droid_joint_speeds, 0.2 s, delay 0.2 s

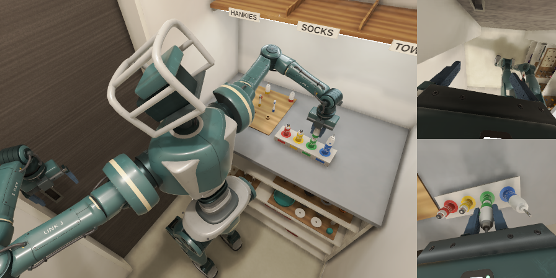R joints 111 72 81 112 -89 -79 -101, -171 -539 132, 2 -6 -100, -99 -11 -1, 27. L joints 24 103 -14 123 -74 92 -151, 311 402 251, 0 0 -100, 0 -100 0, 110. Torso joints 397. Base. Camera -375 241 943, 51 -40 -76, -69 -72 -9

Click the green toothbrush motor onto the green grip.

[0.06, 0.04, 0.02, 0.18, 0.31, -0.01, -0.28, 0.99, -0.01, -0.01, 0.01, -0.01, 0.00, 0.00, 0.00, 0.00, 0.000, 0.000, 0.000, 0.00]
